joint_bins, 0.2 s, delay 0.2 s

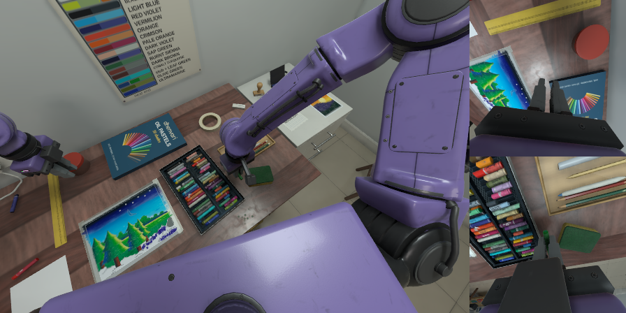R joints 135 18 38 130 -56 -48 78, 349 -99 80, 0 -1 -100, 28 -96 1, 9. L joints 109 77 69 104 -54 -104 -40, 474 404 143, 0 0 -100, 99 -15 0, 14. Torso joints 688. Base. Head -17 61. Camera 113 -19 636, 47 -14 -87, -29 -96 0

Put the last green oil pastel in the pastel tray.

118 120 145 129 122 120 90 17 128 128 128 128 128 128 128 39 128 128 128 128 128 128
